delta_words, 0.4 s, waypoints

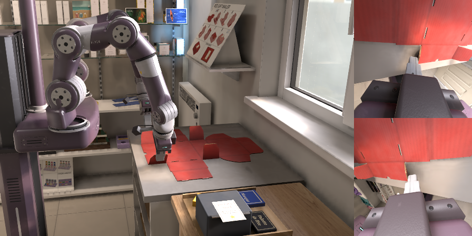R -56 549 1220, -9 89 44, 21 45 -87, 0. L -119 549 1506, 11 89 -44, 20 -45 -87, 0. Base. Camera 598, 0 31 95, 100 -1 0

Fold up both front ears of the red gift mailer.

R left 13 up 4 away 54 tipnear 10 tipright 3 open 1 L right 12 up 4 near 54 tipaway 10 tipleft 3 B500500500
